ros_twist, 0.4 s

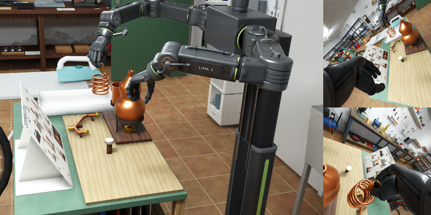R 553 -215 327, 1 1 -100, 66 75 1, 16, tips 13 28 104, 17 57 105, 3 55 105, -10 50 102, -23 52 92. L 513 265 360, 5 -8 -100, -57 82 -9, 22, tips 13 -22 104, 18 -57 105, 3 -57 105, -11 -57 102, -23 -59 92. Base. Camera 870 1462 856, -31 -87 -39, -95 31 6

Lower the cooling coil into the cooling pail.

right_twist: {linear: {x: -0.162, y: -0.165, z: 0.010}, angular: {x: 0.00, y: 0.02, z: 0.12}}
right_gripper: {position: 0.001}
right_thumb: {thumb_x: 0.000, thumb_y: 0.000, thumb_z: 0.000}
right_index: {index_x: 0.000, index_y: 0.000, index_z: 0.000}
right_middle: {middle_x: 0.000, middle_y: 0.000, middle_z: 0.000}
right_ring: {ring_x: 0.000, ring_y: 0.000, ring_z: 0.000}
right_little: {little_x: 0.000, little_y: 0.000, little_z: 0.000}
left_twist: {linear: {x: -0.001, y: -0.001, z: 0.000}, angular: {x: 0.00, y: 0.00, z: 0.00}}
left_gripper: {position: 0.022}
left_thumb: {thumb_x: 0.000, thumb_y: 0.000, thumb_z: 0.000}
left_index: {index_x: 0.000, index_y: 0.000, index_z: 0.000}
left_middle: {middle_x: 0.000, middle_y: 0.000, middle_z: 0.000}
left_ring: {ring_x: 0.000, ring_y: 0.000, ring_z: 0.000}
left_little: {little_x: 0.000, little_y: 0.000, little_z: 0.000}
cmd_vel: {linear: {x: 0.000, y: 0.000}, angular: {z: 0.000}}
